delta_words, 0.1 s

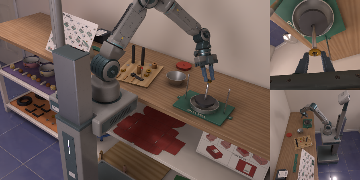R 412 746 1313, 22 84 -50, 92 0 40, 31. Base. Camera 929, 2 53 85, 100 -4 0

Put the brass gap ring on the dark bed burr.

R down 5 close 30 B500500500
